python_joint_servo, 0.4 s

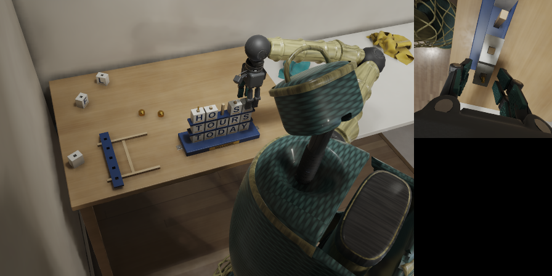R joints 115 88 86 140 -74 -102 -4, 424 -382 190, 0 0 -100, 85 -53 0, 56. Torso joints 592. Base. Camera -58 623 1178, 36 -56 -75, -80 -60 6
arm.servo_j([1.999, 1.534, 1.497, 2.449, -1.285, -1.780, -0.065])
arm.gripper.move(0.056)
torso.move(0.592)
base.move(0.000, 0.000, 0.000)

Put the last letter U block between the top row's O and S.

arm.servo_j([2.086, 1.491, 1.549, 2.400, -1.169, -1.864, -0.042])
